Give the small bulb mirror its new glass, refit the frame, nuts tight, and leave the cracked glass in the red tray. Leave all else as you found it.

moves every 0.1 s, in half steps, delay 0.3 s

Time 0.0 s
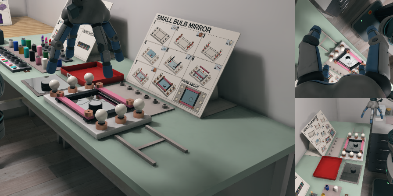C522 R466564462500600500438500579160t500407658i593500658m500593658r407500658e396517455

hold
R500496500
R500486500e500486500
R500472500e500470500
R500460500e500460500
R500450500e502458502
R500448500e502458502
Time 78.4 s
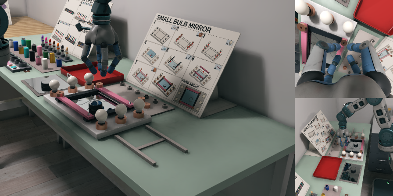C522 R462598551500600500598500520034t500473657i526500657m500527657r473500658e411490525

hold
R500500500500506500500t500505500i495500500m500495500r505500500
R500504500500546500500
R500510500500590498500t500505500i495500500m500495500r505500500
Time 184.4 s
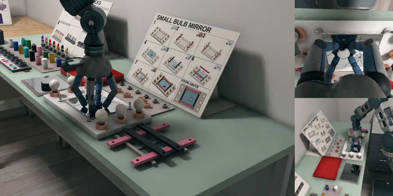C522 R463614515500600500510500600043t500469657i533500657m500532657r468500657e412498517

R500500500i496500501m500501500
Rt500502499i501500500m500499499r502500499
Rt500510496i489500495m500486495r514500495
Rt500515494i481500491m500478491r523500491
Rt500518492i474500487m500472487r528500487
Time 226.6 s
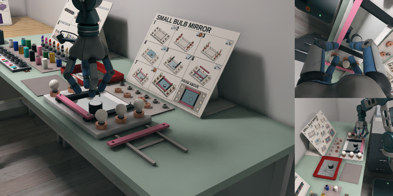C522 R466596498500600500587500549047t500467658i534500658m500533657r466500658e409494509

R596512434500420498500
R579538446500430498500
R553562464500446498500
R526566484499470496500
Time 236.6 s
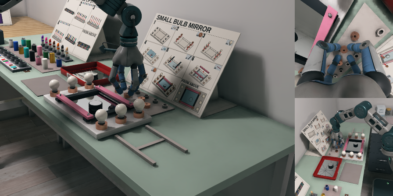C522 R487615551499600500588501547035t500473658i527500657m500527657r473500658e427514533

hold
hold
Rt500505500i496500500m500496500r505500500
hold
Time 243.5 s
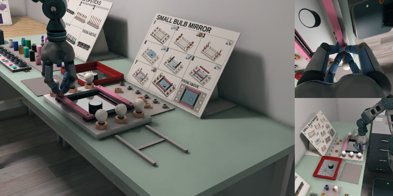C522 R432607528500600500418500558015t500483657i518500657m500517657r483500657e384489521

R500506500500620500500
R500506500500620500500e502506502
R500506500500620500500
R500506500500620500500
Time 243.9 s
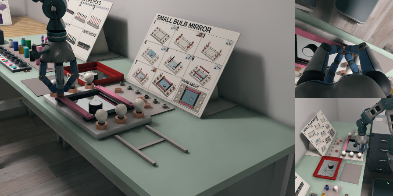C522 R432607528500600500492500600015t500483657i518500657m500516657r483500657e384489521

R500506500500620502500
R500506500500620502500
R500506500500618500500
R500506500500618500500
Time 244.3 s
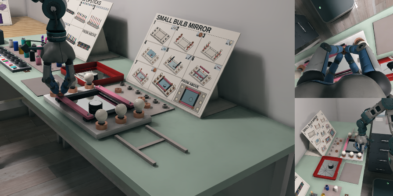C522 R432607528500600499572500570015t500482657i518500657m500516657r483500657e384489522

R500506500500620500500
R500506500500620500500
R500506500500620500500
R500506500502620500500
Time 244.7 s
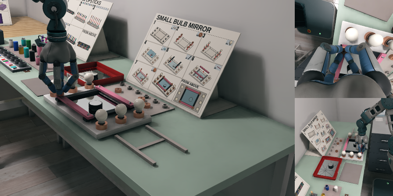C522 R432607528500600500600500490015t500482657i518500657m500516657r483500657e384489522

R500506500502620500500
R500506500500620500500
R500506500500620500500e500506502
R500506500500618500500
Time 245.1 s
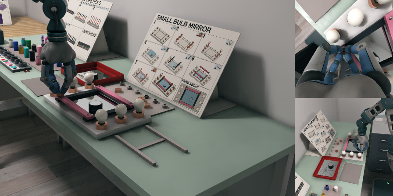C522 R432607528500600500556500417015t500482657i518500657m500516657r483500657e384489521

R500506500500618500500
R502508500500620500500
R500506500500620500500
R500506500500612500500
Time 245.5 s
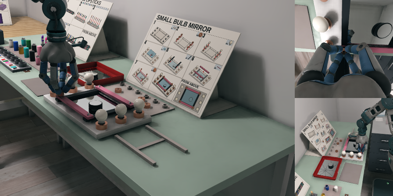C522 R432607528500600500473500404015t500482657i518500657m500516657r483500657e384489521

R502506500500572500500
hold
R500506500500506500500
hold
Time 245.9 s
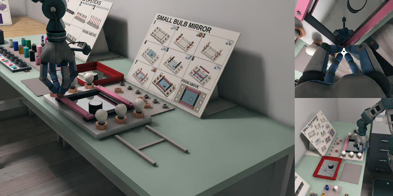C522 R432608528500600500411500454015t500482657i518500657m500516657r483500657e384489521

hold
R502498500
R502492500500492500500
R500492500500452500500
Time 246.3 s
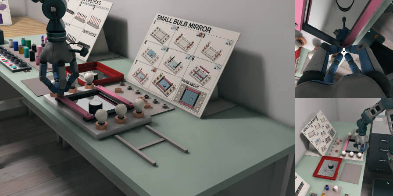C522 R432607528500600500409500458015t500482657i518500657m500516657r483500657e384489521

R500496500500408500500
R500500500500388500500i499500500e494502501
R500500500500528500500
hold
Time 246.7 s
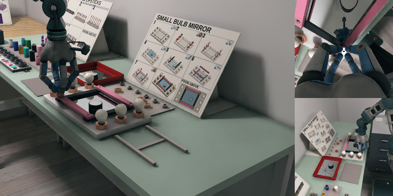C522 R432606528500600500422500438015t500483657i518500657m500517657r483500657e384488521

hold
Rr501500500
hold
hold
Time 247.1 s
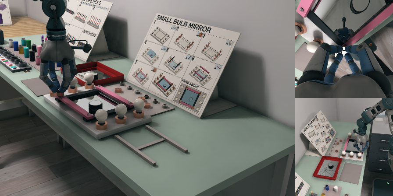C522 R432606528500600500421500439015t500483657i517500657m500517657r483500657e383489521

Rt500501500
R500500498500486500500
R500500498500444500500r499500500
R500502500500406500500
R500502500500390500500
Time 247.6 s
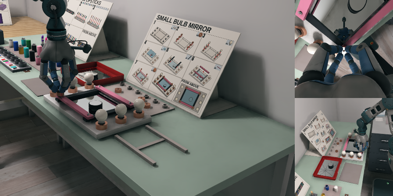C522 R432606528500600500423500436014t500483657i517500657m500517657r484500657e383489521

R500500500500388500500
R500498500500388500500
R500500500500388500500
R500500500500386500500
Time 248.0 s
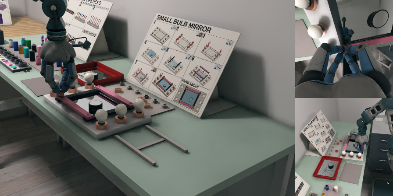C522 R432606528500600500488500401014t500484657i517500657m500517657r483500657e383488521

R500500500500386500500
R500500500500388500500
R502500500500388500500
R502500500500386500500
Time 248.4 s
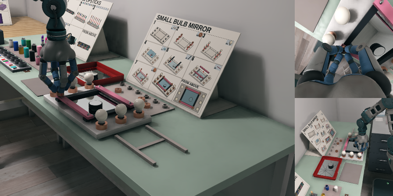C522 R432606528500600500566500425014t500484657i517500657m500517657r483500657e384488521

R500500500500386500500
R500500500500388500500
R500500500500388500500
R500500500500388500500
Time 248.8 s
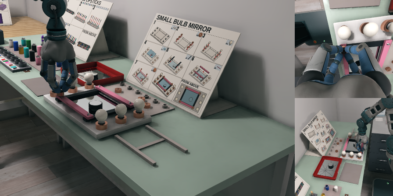C522 R432606528500600500600500499014t500484657i517500657m500517657r483500657e384487521

R500500500500388500500e498502500
R500500500498386500500
R498500500498386500500
R500500500500388500500
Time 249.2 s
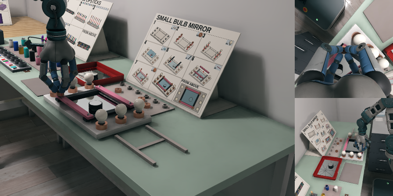C522 R432606528500600501568500574014t500484657i517500657m500517657r483500657e384487521

R502500500500388500500
R500500500500386500500
R500500500500388500500
R500500500500388500500e498504502
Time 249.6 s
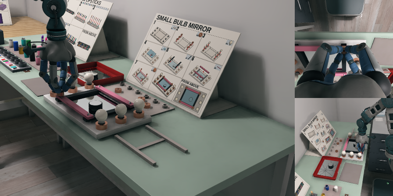C522 R432606528500600500490500599014t500484657i517500657m500516657r483500657e385487521

R500500498500388500500
R498500500500386500500
R502502500500400500500
R502510500500444500500
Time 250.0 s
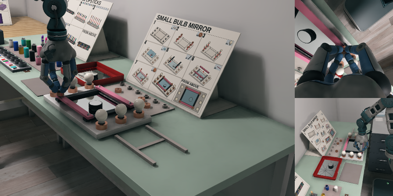C522 R432606528500600500419500559014t500484657i517500657m500516657r483500657e385487521

R498514500500496498500
R498510500500556498500
R500508500500600500500i500500501m500501501r500500501
R500508500500618502500t500500501
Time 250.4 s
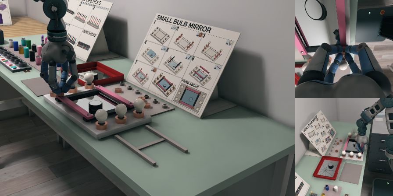C522 R432607528500600500402500520013t500484657i517500657m500516657r483500657e386487521

R500508500500620500500
R500508500500620500500m500502502
R500508500500620500500
R500508500500620502500t500499500
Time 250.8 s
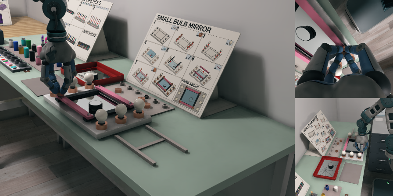C522 R432607528500600500444500583013t500484658i517500658m500516657r483500657e386487521

R500508500500620502500
R500508500500620500500
R500508500500620500500m500503501e500508502
R500508500500622502500e502508502
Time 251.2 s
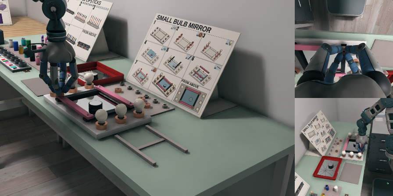C522 R432607528500600500528500596013t500483658i517500658m500516657r483500658e386487521

R500508500500622502500i499500500e506508501
R500508500500620500500
R500508500500620500500m500503502
R500508500500620500500
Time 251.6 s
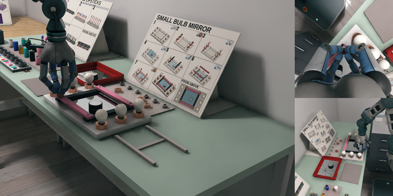C522 R432607528500600500592500539014t500483658i517500658m500516657r483500658e385488521

R500508498500620502500m500503502
R500508498500620500500
R500508500500620500500r499500500
R500508500500620500500m500504501
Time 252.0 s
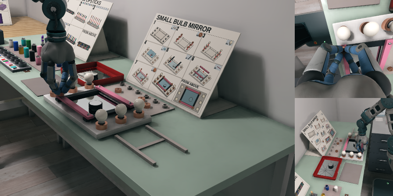C522 R432607528500600500589500455014t500483658i517500658m500516658r483500658e385488521

R500508498500620502500t500501500
R500508498500620500500
R500508498500620500500
R500508498500622500500e500506500
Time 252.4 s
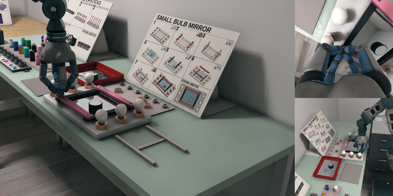C522 R432608528500600500523500403015t500483658i516500658m500517657r483500657e385488521

R500508500500622500500i501500500m500500501e500510502
R498506500500620500500
R500508498500606500500m500499500r501500500
R500508498500562502500m500498499
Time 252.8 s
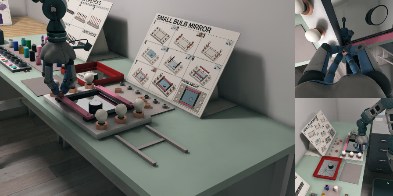C522 R432608528500600500439500420017t500484658i516500658m500520658r483500657e384489521

hold
Rt500500499m500497499
hold
R500504500m500497499
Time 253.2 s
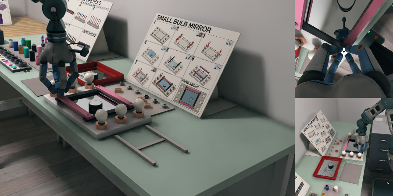C522 R432608528500600500409500458017t500484658i517500657m500519658r483500657e385489521

R500496500m500496498
R500492500500488500500
R500494500500444500500t500500501r501500500
R500498500500404500500m500499500
R500500500500386500500m500501501
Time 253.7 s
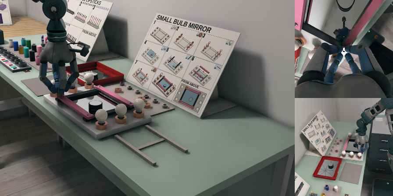C522 R432607528500600500411500454014t500483657i517500657m500516657r483500657e384488521

R500500498500382500500
R500500500500382500500
R500500500500382500500
R500500500500382500500
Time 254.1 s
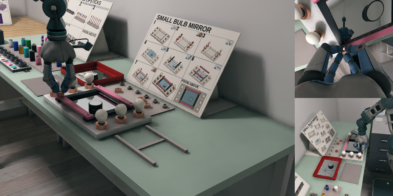C522 R432607528500600500469500405014t500483658i517500658m500516657r484500657e384488521

R500500500500382500500e496504501
R500500500500384500500
R500500500500384500500
R502500500500382500500
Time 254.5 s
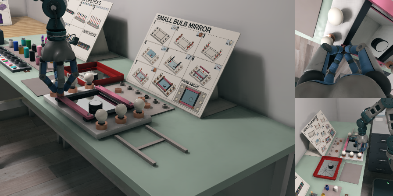C522 R432607528500600500554500416014t500483658i517500658m500516658r484500657e384488521

R502500500500382500500
R500500500500382500500
R500500500500382500500
R500500498500382502500
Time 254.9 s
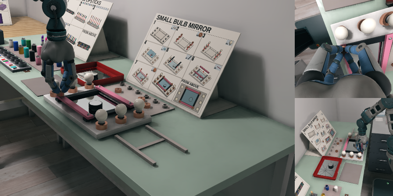C522 R432606528500600500599500487014t500483658i517500658m500516658r484500657e384488521

R500500500500382500500
R500500500500384500500e496502501
R500500500498384500500
R500500500498382500500
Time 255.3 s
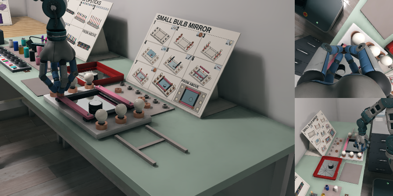C522 R432606528500600500573500568014t500483658i517500658m500516658r484500657e385487521

R500500500500382500500
R500500500500382500500
R500500500500382500500
R500500500500384500500
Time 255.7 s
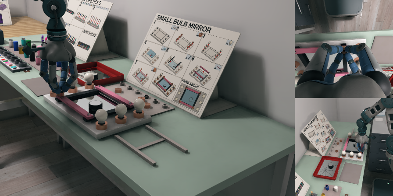C522 R432606528500600500495500600014t500483658i517500658m500516658r484500657e385487521

R500500500500384500500
R500500500500382500500e496500501
R500504500500396500500
R498510500500440500500
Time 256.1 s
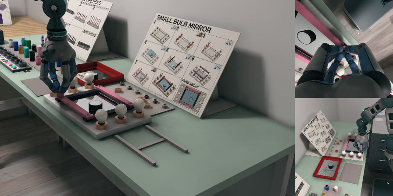C522 R432606528500600500420500561014t500483658i517500658m500516658r484500657e385487521

R500512498500496500500
R500508498500556500500i499500500
R500508500500600500500r499500500
R500508500500618500500
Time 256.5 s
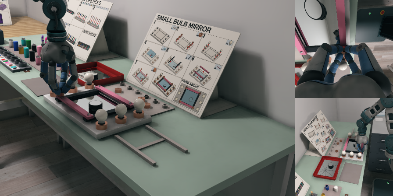C522 R432608528500600500402500520014t500483658i517500657m500516658r484500657e386487521

R500508500500620500500m500501500
R500508500500620500500
R500508500500620500500
R500508500500620502500r499500501
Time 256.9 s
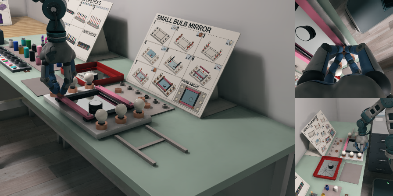C522 R432608528500600500444500583014t500483658i517500657m500516657r484500657e386487521

R500508500500622502500
R500508498500622502500
R500506498500620500500
R500508500500620500500
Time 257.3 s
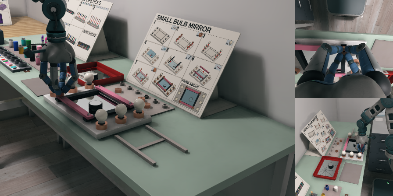C522 R432608528500600500528500596014t500483658i517500657m500517657r484500657e386488521

R500508500500620500500e498506502
R500508500500620500500
R500508498500620500500
R500508498500620502500
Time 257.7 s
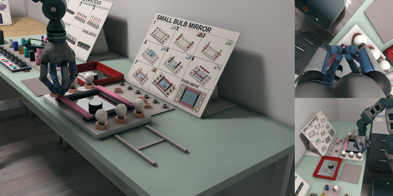C522 R432608528500600500592500540014t500483658i517500658m500517657r484500657e385488521

R500508500500620500500
R500508500500620500500
R500508500500620500500
R500508498500622500500r499500501
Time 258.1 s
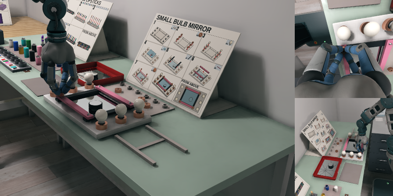C522 R432608528500600500589500455015t500483658i517500658m500517657r483500657e385488522

R500508498500622500500m500500501
R500508500500620500500r499500501
R500508500500620500500
R500508500500620500500t500500499
